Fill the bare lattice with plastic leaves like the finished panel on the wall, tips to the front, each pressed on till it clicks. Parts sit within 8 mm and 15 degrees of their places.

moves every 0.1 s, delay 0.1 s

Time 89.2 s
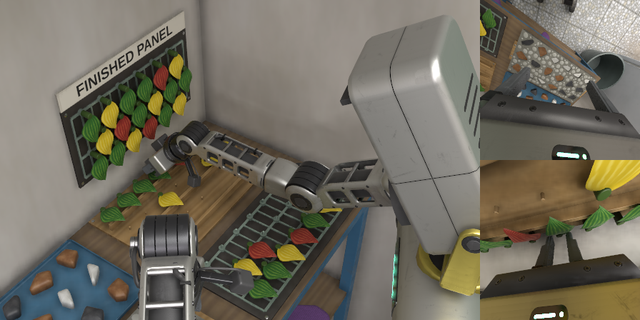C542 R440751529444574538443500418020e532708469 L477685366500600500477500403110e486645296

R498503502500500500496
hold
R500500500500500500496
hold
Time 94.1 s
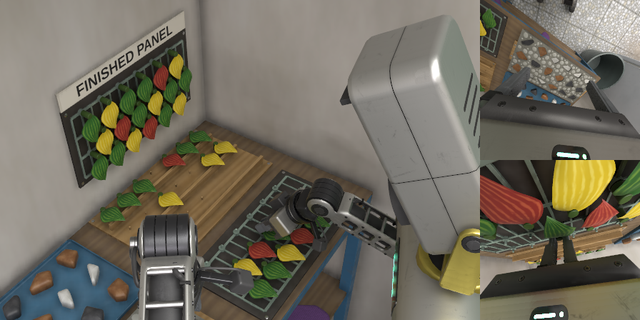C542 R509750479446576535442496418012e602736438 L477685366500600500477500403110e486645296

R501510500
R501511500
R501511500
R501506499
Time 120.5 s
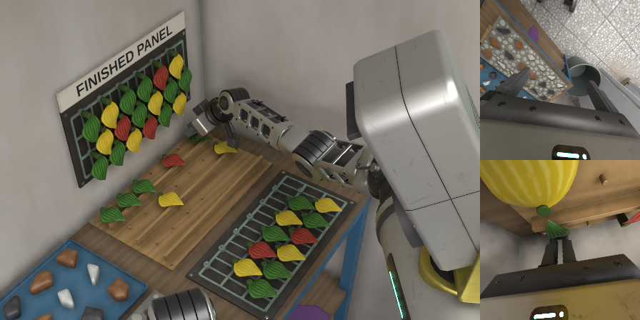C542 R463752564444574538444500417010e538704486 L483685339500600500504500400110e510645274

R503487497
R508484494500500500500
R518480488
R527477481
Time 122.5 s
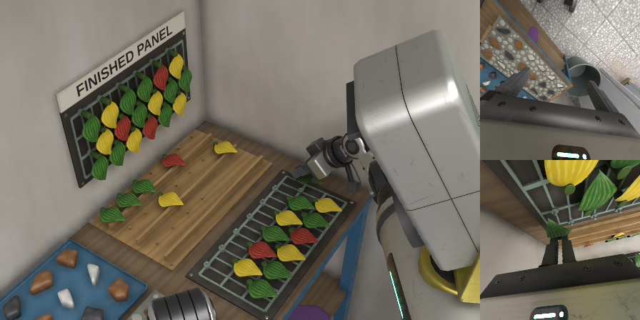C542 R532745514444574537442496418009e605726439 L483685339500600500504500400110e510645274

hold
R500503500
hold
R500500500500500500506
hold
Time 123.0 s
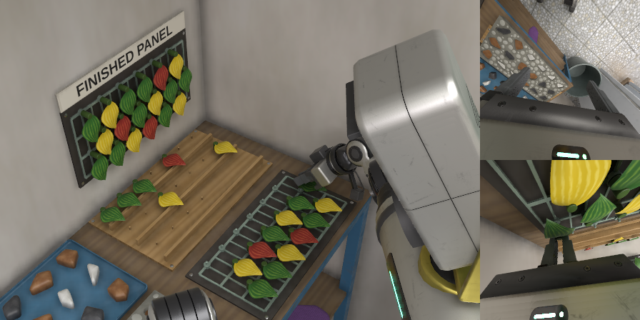C542 R532748514444574536442496418011e604726438 L483685339500600500504500400110e510645274

R500501500
R501502500
R501504500
R501506500
hold
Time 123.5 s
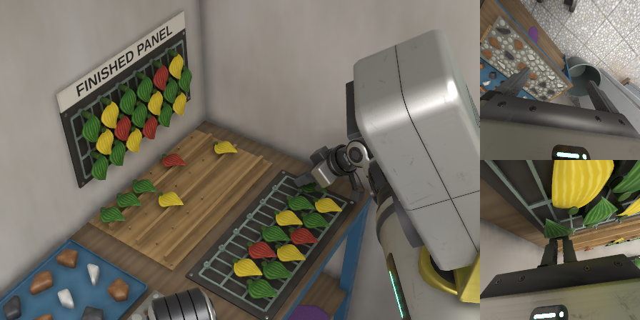C542 R533749514444574536442496418012e604726437 L483685339500600500504500400110e510645274

R500502500
hold
hold
R500505500500500500492
R500509500
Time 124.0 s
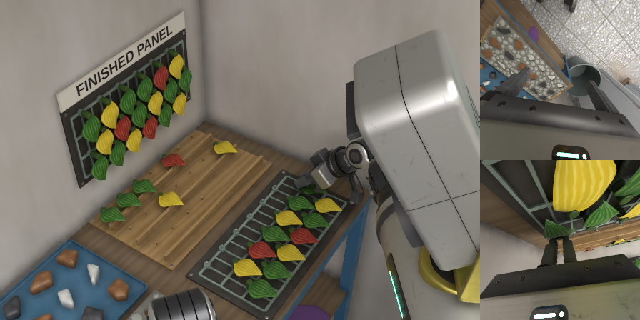C542 R533751514444574536442496418012e604726437 L483685339500600500504500400110e510645274

R500511500
R501511500
R501506500
R501500500
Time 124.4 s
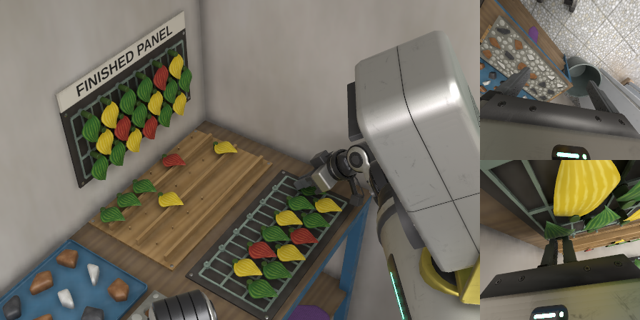C542 R532751513443573537442497418011e604727436 L483685339500600500504500400110e510645274

R501499500
hold
hold
hold
R501498500500500500513
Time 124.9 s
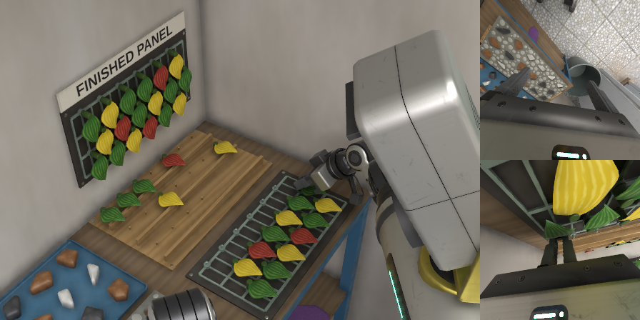C542 R532751513444574536442496418012e604726436 L483685339500600500504500400110e510645274

Re497502500
hold
hold
hold
hold
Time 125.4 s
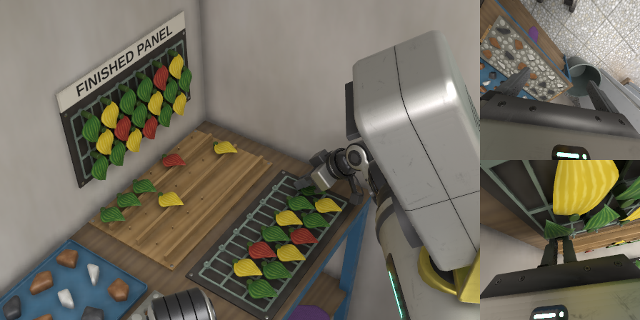C542 R532751513444574536443496418012e604727436 L483685339500600500504500400110e510645274

hold
hold
R499499501
R495494503
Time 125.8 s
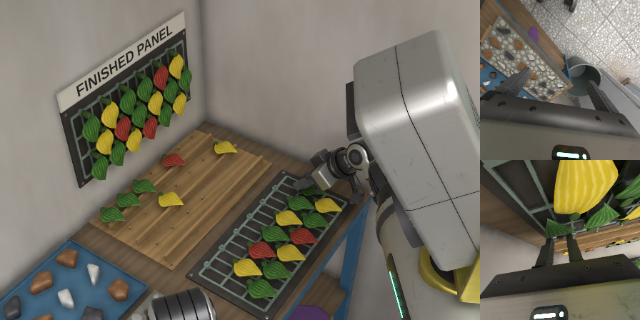C542 R533750514444574536442496418025e604727436 L483685339500600500504500400110e510645274

R489488505
R477483505
R464482502
R454488495
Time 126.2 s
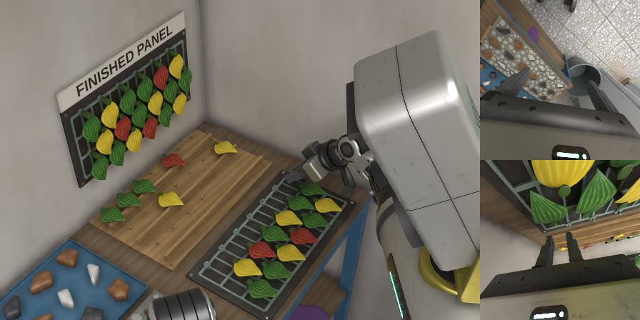C542 R523744515444574536443496418025e599729445 L483685339500600500504500400110e510645274

R450495490
R448498487
R448500486
R448500486501500500500
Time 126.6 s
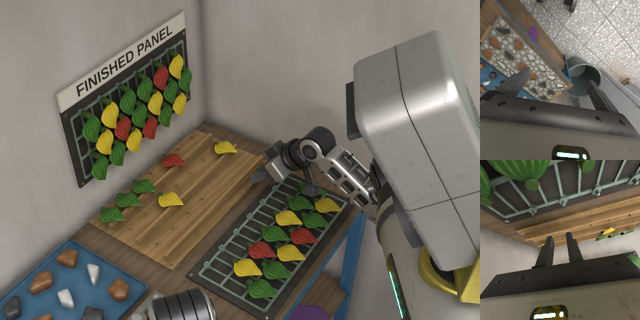C542 R501743511444574536442496418025e584733451 L483685339500600500504500400110e510645274

R448500486
R448500486
R448500486500499500500
R448500486
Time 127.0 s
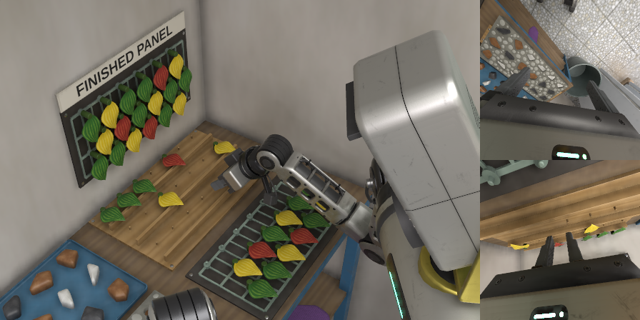C542 R479743505444574537443497418025e567735455 L483685339500600500504500400110e510645274

R449500486501500500500
R449500486501500500500
R448500486
R448500486500499500500
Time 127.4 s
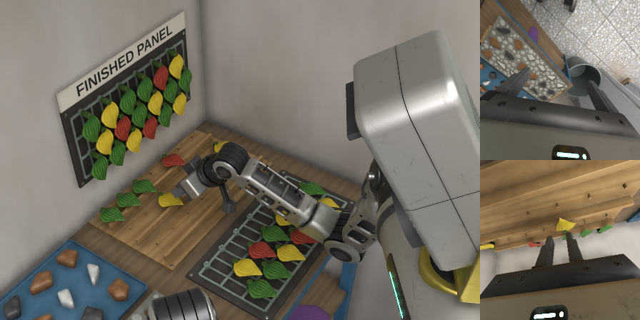C542 R456743499444574537443498418025e548733455 L483685339500600500504500400110e510645274

R448500486
R450500486501499500500
R452500486
R459500488
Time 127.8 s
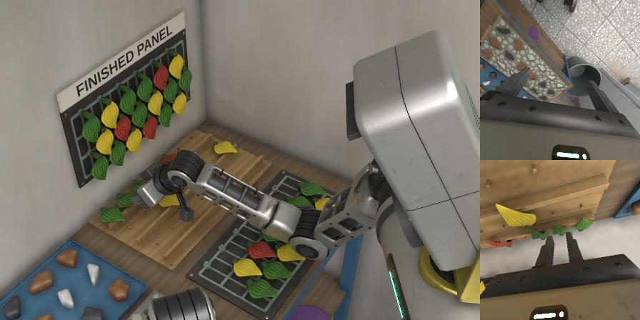C542 R435743494445574538443500418025e530727453 L483685339500600500504500400110e510645274

R467500491
R477501494500500500500
R485500495
R492500497
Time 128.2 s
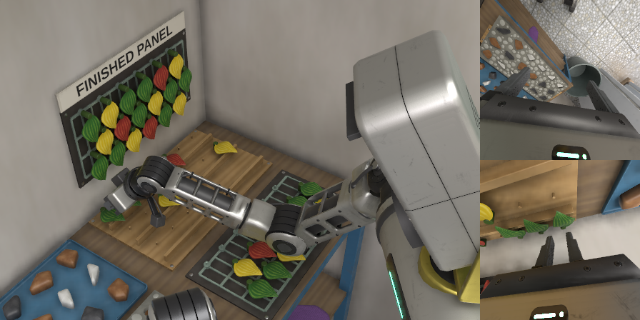C542 R424743491445574538443500418025e521722451 L483685339500600500504500400110e510645274

hold
hold
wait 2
R498504502
R495508504
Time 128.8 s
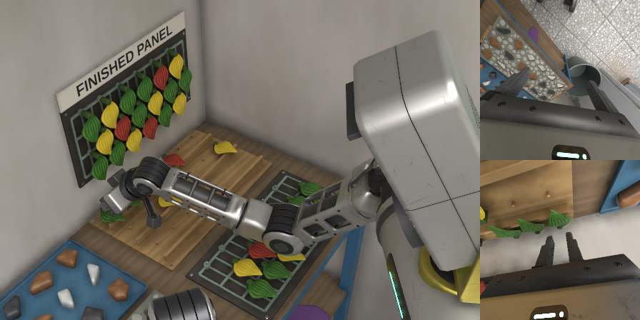C542 R423743491444574538443500418025e520721451 L483685339500600500504500400110e510645274

R491513506
R488516507
R488515507
R491513507501500500496
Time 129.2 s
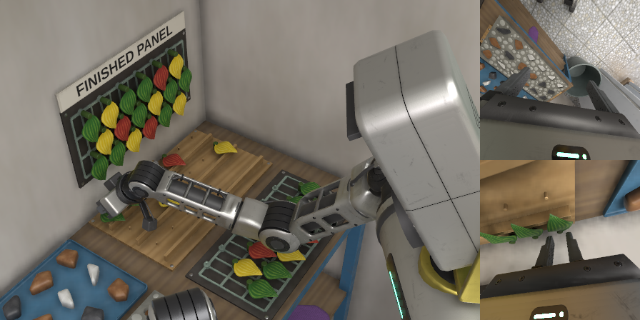C542 R419749493445574538443500418025e517719452 L483685339500600500504500400110e510645274

R494508505
R496505503500500500496
hold
R500501500500500500496
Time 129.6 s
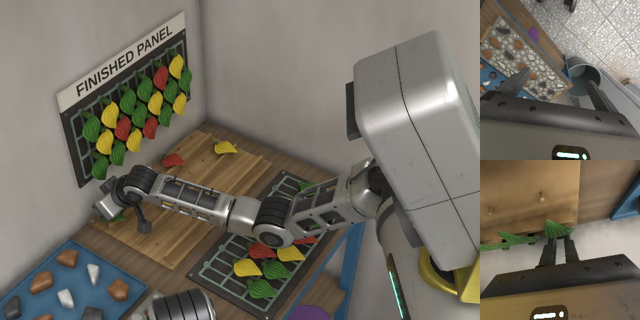C542 R416752495445574538443500418016e515717452 L483685339500600500504500400110e510645274

hold
R500500500500499500497
hold
R500500500500500500497
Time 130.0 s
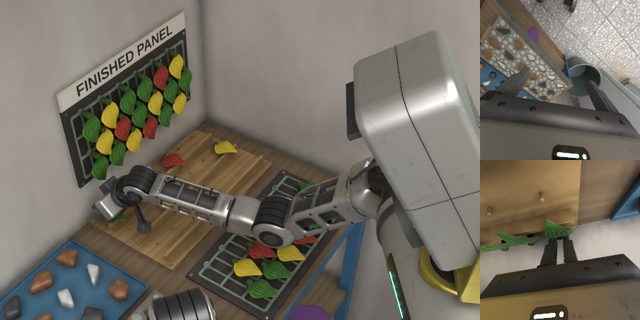C542 R416752495444574538444500417012e515717452 L483685339500600500504500400110e510645274

R500500500500501500497
R500500500500500500497
hold
R500500500500500500497
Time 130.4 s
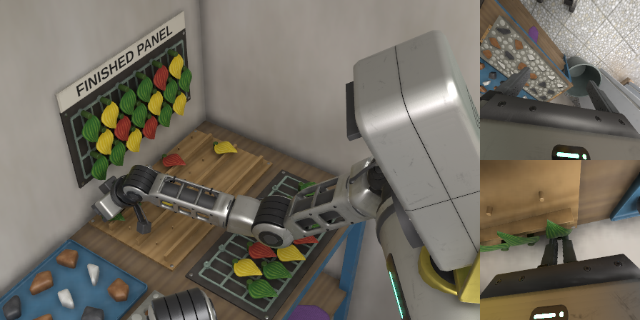C542 R416752495444574538444500417011e515717452 L483685339500600500504500400110e510645274

hold
R500496500
R501491500
R504487498
R508485495
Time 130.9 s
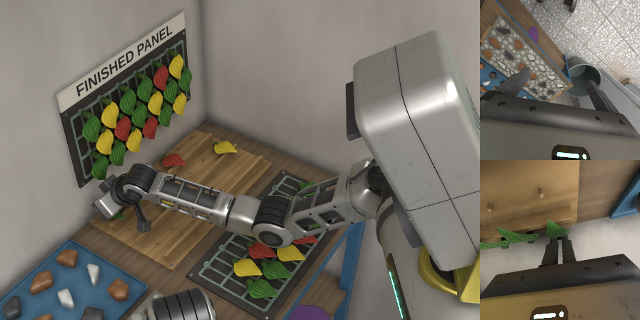C542 R416750495444574538444500417009e516717452 L483685339500600500504500400110e510645274

R517480489
R527476483
R537483477
R543493474499500500500
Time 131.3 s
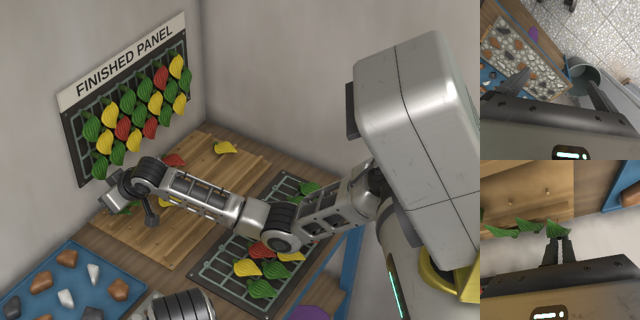C542 R425741489444574538444500417009e524724450 L483685339500600500504500400110e510645274

R546500473499501500500
R547501473499501500500
R547502473499501500500
R547502473499501500500
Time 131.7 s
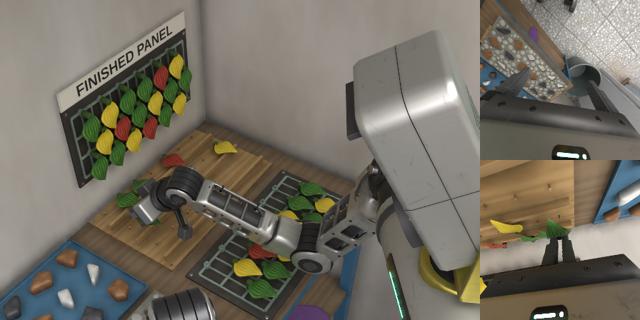C542 R445740477444574537443499418009e541734445 L483685339500600500504500400110e510645274

R546502472
R546502472499501500500
R545502474
R543503475499500500500
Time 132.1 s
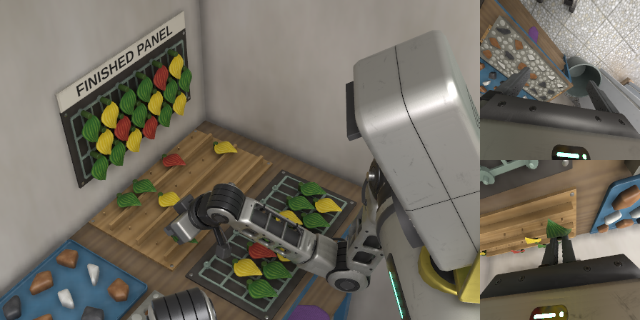C542 R465741466444574537442497418009e558739438 L483685339500600500504500400110e510645274

R534509480499500500500
R523515486499501500500
R511517493
R504514498
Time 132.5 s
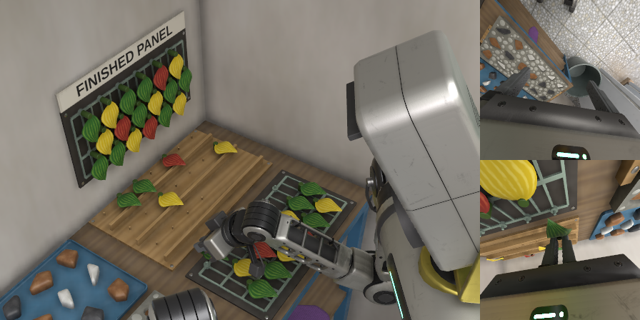C542 R477745458444574537442496419009e572739432 L483685339500600500504500400110e510645274

R501508500
R500503499
hold
hold
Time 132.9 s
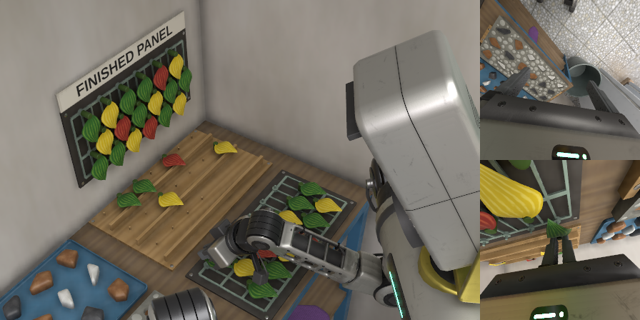C542 R478748458444574537442496419009e573739432 L483685339500600500504500400110e510645274

R500501500
R501502499
R501505499
R500506500
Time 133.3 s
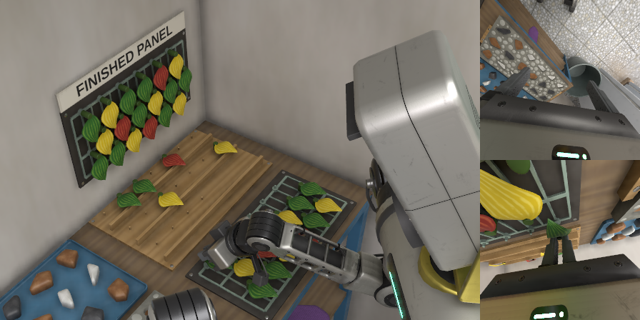C542 R478749457444574537442496419009e574739432 L483685339500600500504500400110e510645274

R500504500
R500504500
hold
R500502500
